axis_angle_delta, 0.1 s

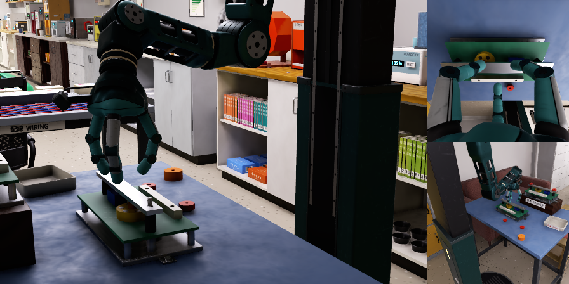R 429 138 952, -1 0 -100, -45 -89 1, 54, tips 0 -35 153, 30 18 153, -31 18 153. Base. Camera 681 1061 1202, -40 -89 -21, -91 41 -1

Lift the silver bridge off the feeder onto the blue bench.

position: 0.2 0.0 -0.3; rotation: -0.01 -1.00 0.09 0.4; thumb: 0.0 0.0 0.0; index: 0.0 0.0 0.0; middle: 0.0 0.0 0.0
base: 0.0 0.0 0.0
